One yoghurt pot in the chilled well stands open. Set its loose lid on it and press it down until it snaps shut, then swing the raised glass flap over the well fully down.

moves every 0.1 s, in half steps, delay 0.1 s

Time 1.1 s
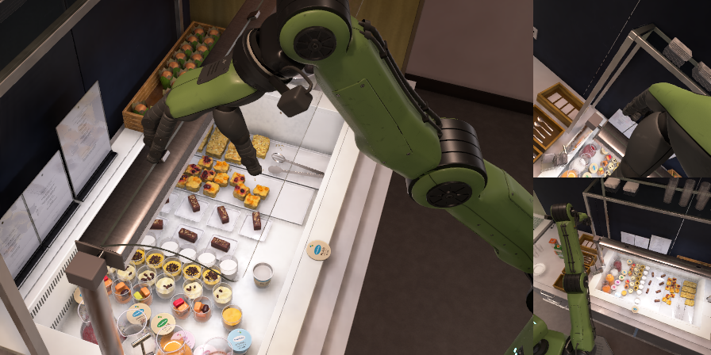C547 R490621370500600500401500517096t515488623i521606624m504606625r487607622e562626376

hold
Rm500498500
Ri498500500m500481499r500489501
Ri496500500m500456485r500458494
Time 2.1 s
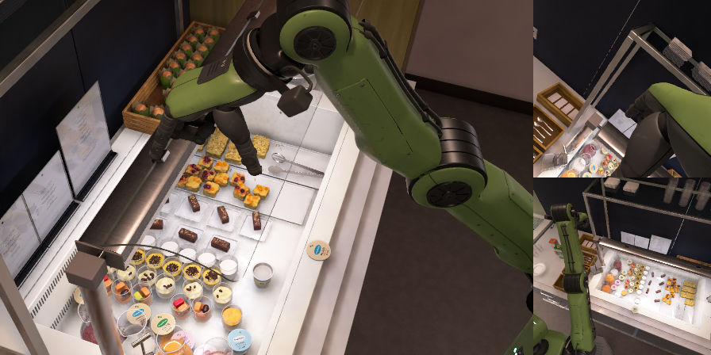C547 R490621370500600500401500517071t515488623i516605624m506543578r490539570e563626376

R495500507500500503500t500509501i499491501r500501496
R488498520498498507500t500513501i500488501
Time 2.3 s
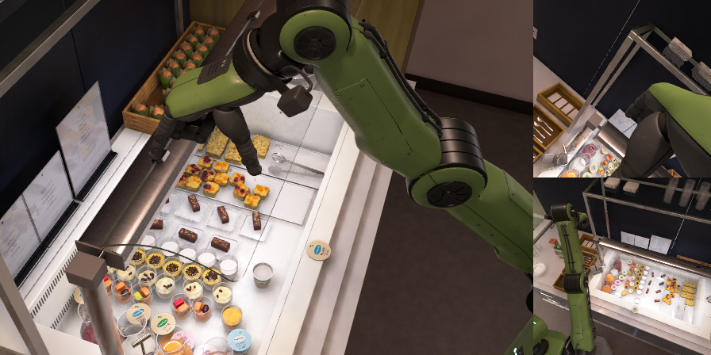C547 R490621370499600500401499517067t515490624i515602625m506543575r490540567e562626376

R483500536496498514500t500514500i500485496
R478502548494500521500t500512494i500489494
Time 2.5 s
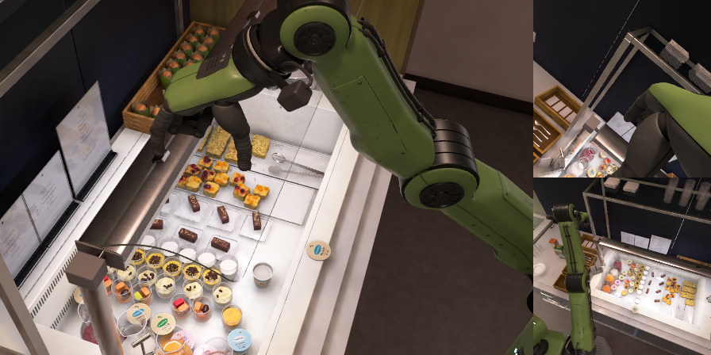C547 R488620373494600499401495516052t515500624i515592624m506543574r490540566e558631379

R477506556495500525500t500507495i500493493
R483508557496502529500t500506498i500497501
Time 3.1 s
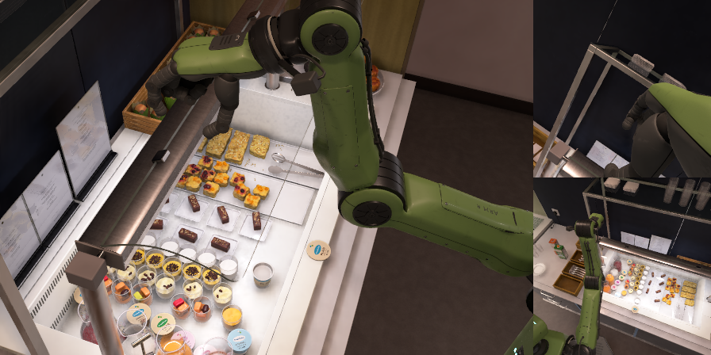C547 R482623391461592496409463520037t515511619i515582618m506543574r490540566e545657390

R505522549501508536500t500498498
R508524546501508536500
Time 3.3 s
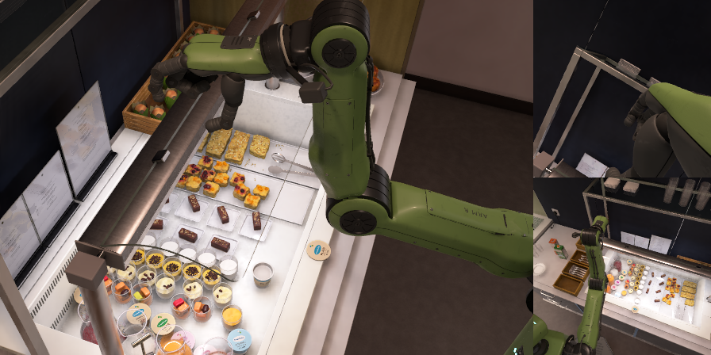C547 R482626396449586498416451522040t514509617i515585618m506543575r490540566e543667394

R511524543503510534500t501499500
R515526542503510534500
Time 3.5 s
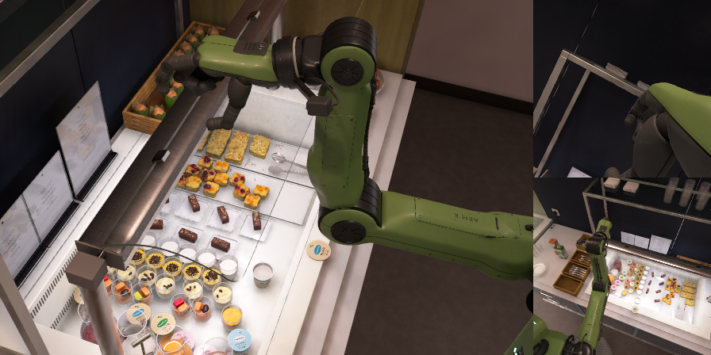C547 R483628401438578501424440524040t515509617i515585618m506543575r490540566e543677397

R518528543503510534500
R519530541502510533500
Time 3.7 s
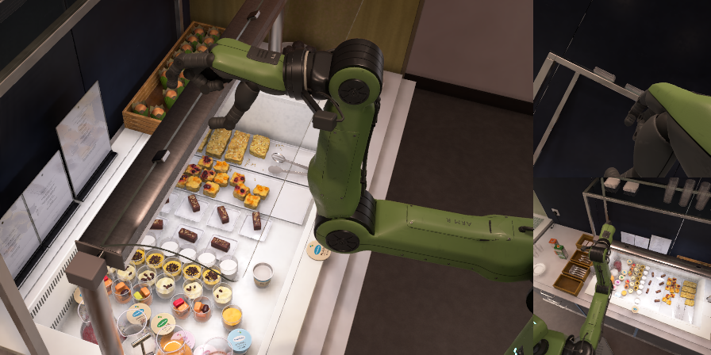C547 R485631406428570504434430526041t515508617i515585618m506543575r490540566e543687400

R522532541502512533500
R525532542503512534500
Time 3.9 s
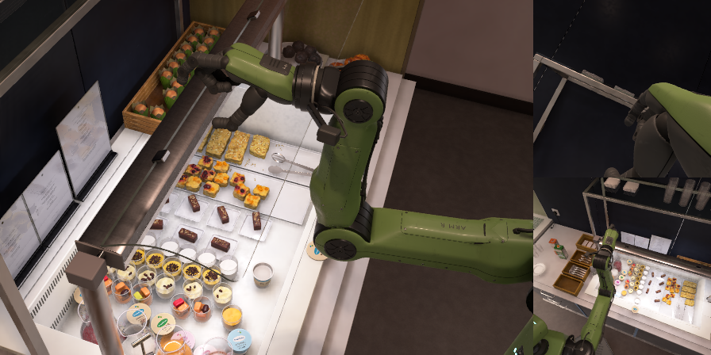C547 R487634410420560508444422528041t515508617i515585618m506543575r490540566e545696403

R531532542504512533500
R535530547504512533500
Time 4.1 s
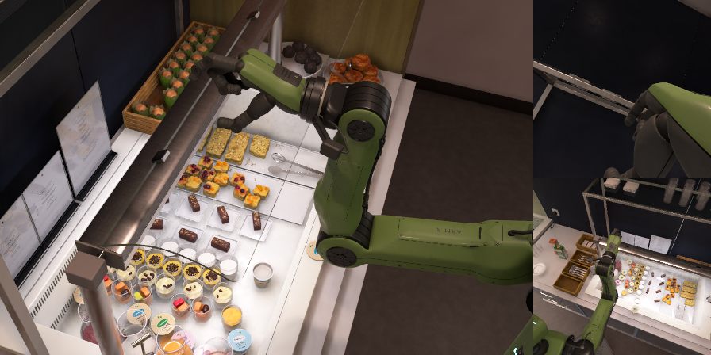C547 R490637415414549512456415529041t515508617i515585618m506543575r490540566e549707407

R539530548504512533500
R544532552506510535500
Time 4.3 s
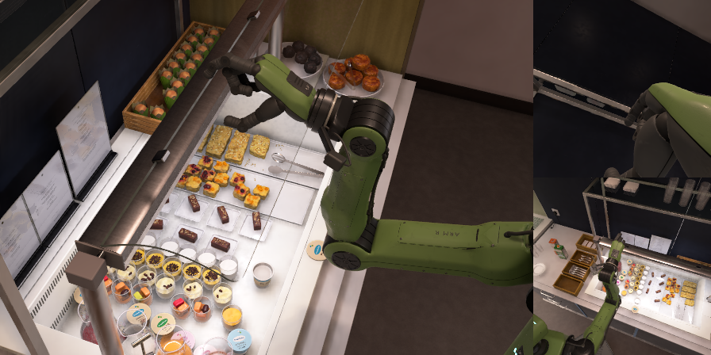C547 R494639420409538517468410529041t515508617i515585618m506543575r490540566e554716413

R545532553509506535500
R547530555513502534500
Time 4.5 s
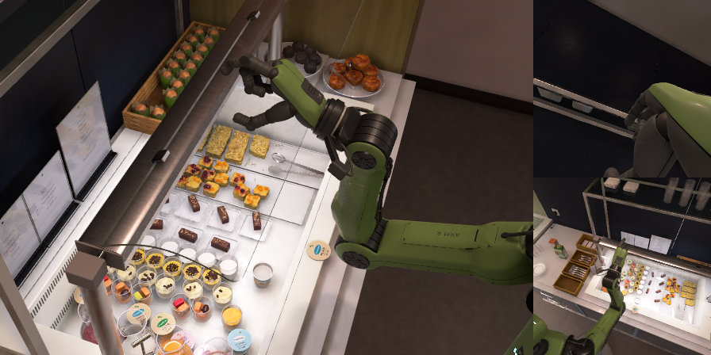C547 R499642426405525520481406527041t515508617i515585618m506543575r490540566e564725422

R546526550516496528500
R542522543521488522500
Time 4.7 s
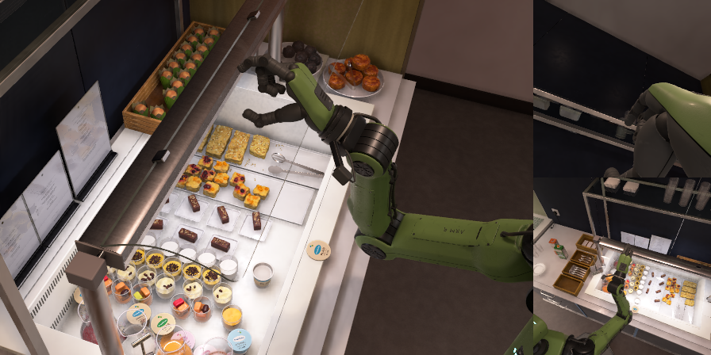C547 R503645432403513521491403521041t515508617i515585618m506543575r490540566e578730434

R536516535522482513500
R529512528524478503500
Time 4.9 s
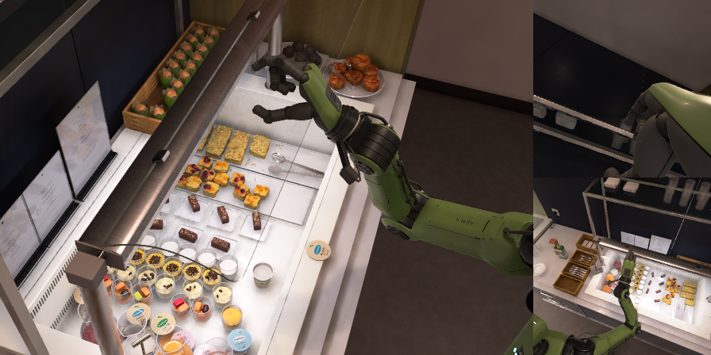C547 R507647436401507515495401512041t515508617i515585618m506543575r490540566e595728448

R522508523524474498500
R517504517523474491500
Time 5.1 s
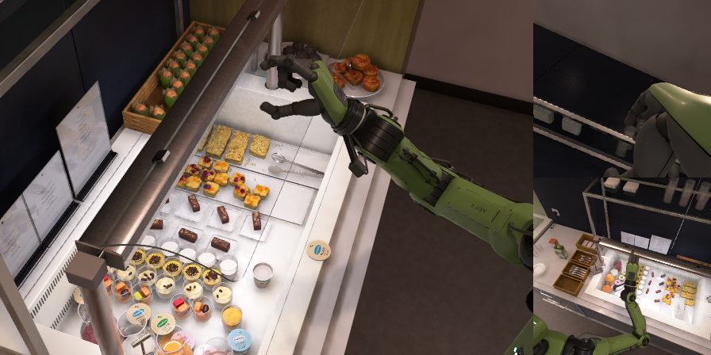C547 R510648438400506507494400503041t515508617i515585618m506543575r490540566e609719458

R516500515522474486500
R516496513521476482500
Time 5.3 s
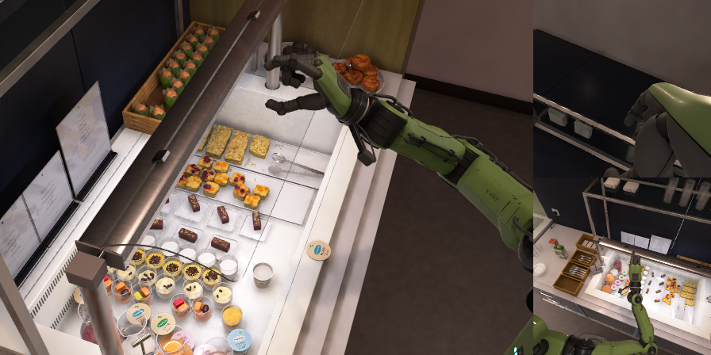C547 R512648439401511498489401493041t515508617i515585618m506543575r490540566e619707464

R516494513520478480500
R516494510519480476500
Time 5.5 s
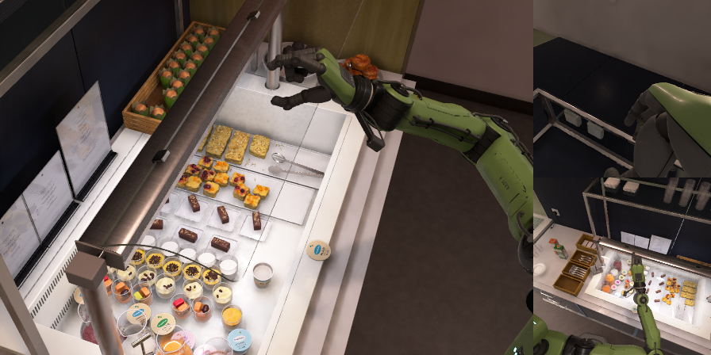C547 R513648440402519491483403485041t515508617i515585618m506543575r490540566e627695467

R516494510518480474500
R518492508516482473500
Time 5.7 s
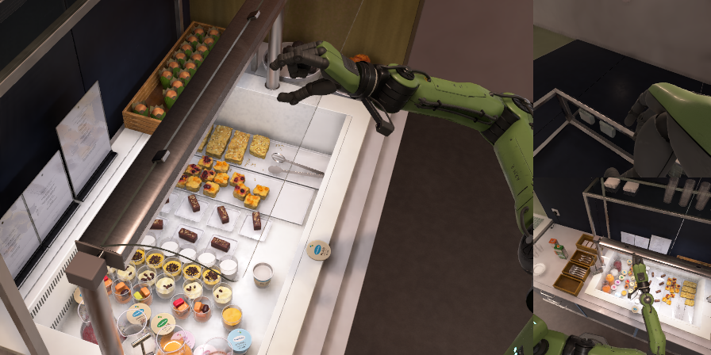C547 R515648441405529485475406477041t515508617i515585618m506543575r490540566e633682468

R519492507516482473500
R521492506515482471500
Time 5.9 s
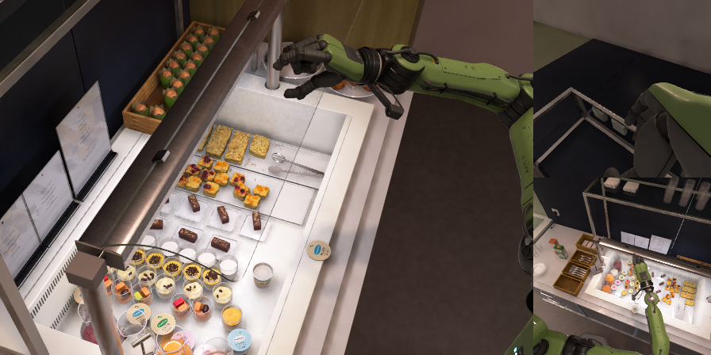C547 R517647442410539481467411469041t515508617i515585618m506543575r490540566e637671467

R522492505515484471500
R524492506515486471500
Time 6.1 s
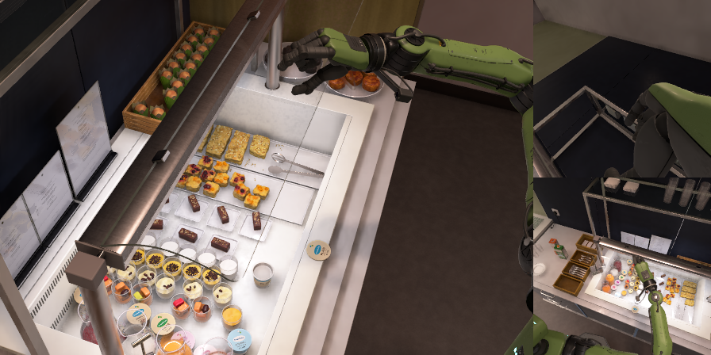C547 R520647443416550478460416462041t515508617i515585618m506543575r490540566e639661465

R525494505514486470500
R529494504512486468500
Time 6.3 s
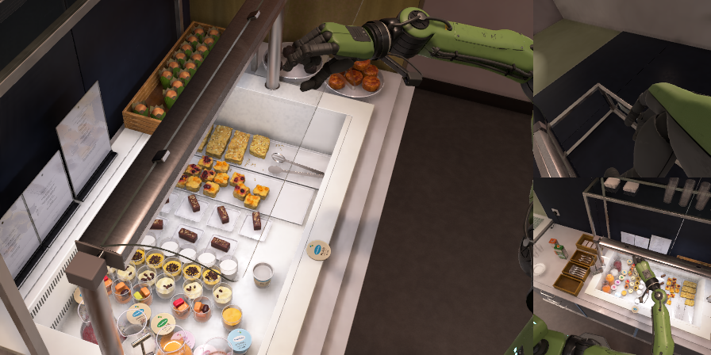C547 R523647443423560477453423456041t515508617i515585618m506543575r490540566e640652462

R532494504512486468500
R534494505514486470500
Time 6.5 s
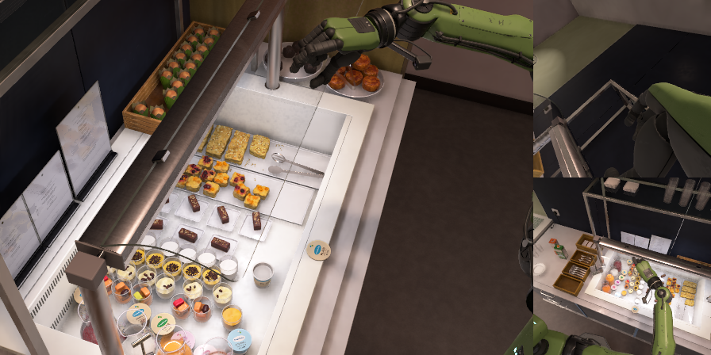C547 R527647444432570476447431450041t515508617i515585618m506543575r490540566e640645459

R534496505514486470500
R535496504512486468500
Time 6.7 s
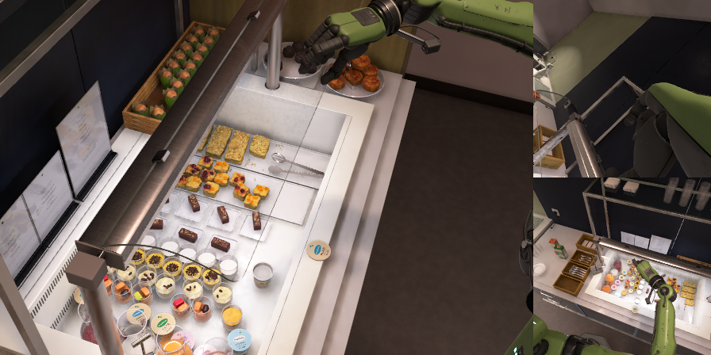C547 R531646444442578476443440444041t515508617i515585618m506543575r490540566e639639456

R537494503512486468500
R537494503512486468500
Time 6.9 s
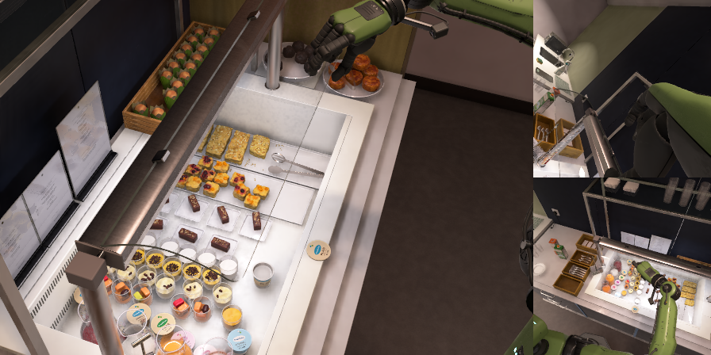C547 R535646445453585477440450438041t515508617i515585618m506543575r490540566e637633453

R537492503512488468500
R535492501512488468500
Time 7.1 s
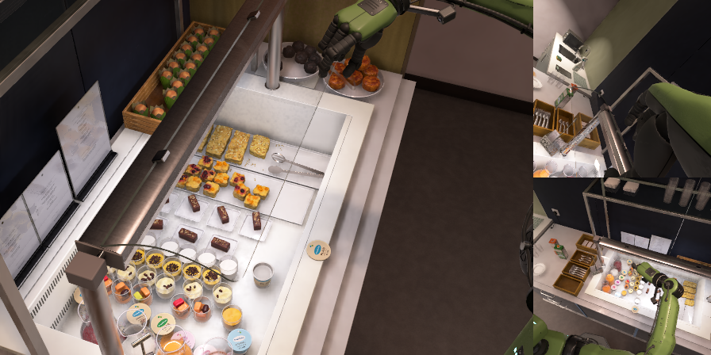C547 R540646445464591479437460433041t515508617i515585618m506543575r490540566e635629449

R536492499511486467500
R536492499511486467500
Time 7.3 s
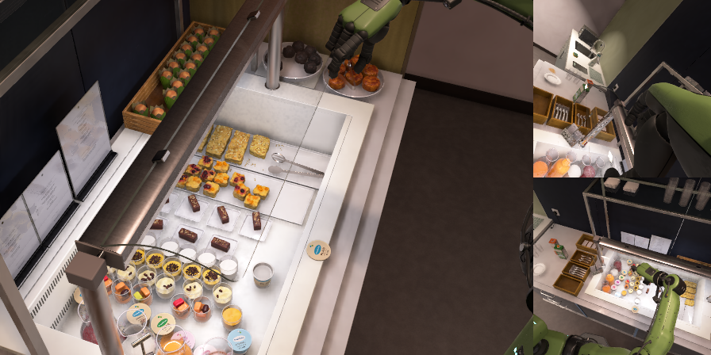C547 R544645446476595482436471429041t515508617i515585618m506543575r490540566e632624446

R536492499511486467500
R533492498508486467500
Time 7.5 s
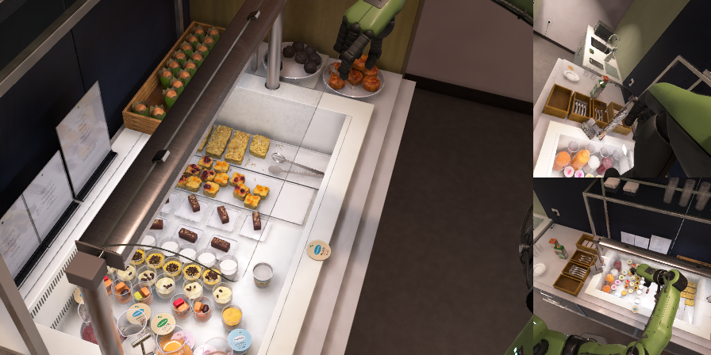C547 R549644446489598485437481424041t515508617i515585618m506543575r490540566e628621443

R530492498508488469500
R526492499506488474500
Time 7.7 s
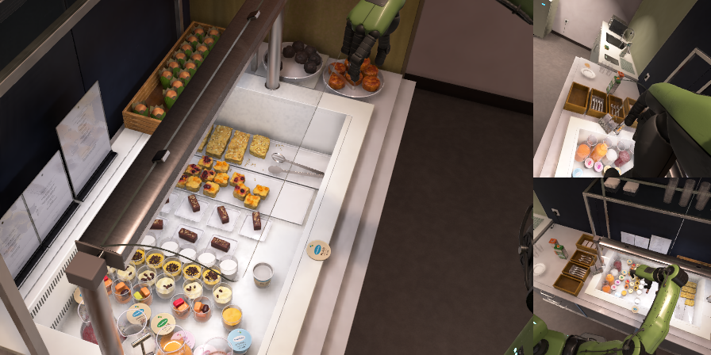C547 R552643446501599488439491421041t515508617i515585618m506543575r490540566e624619441

R520492499504490480500
R514494498503494485500
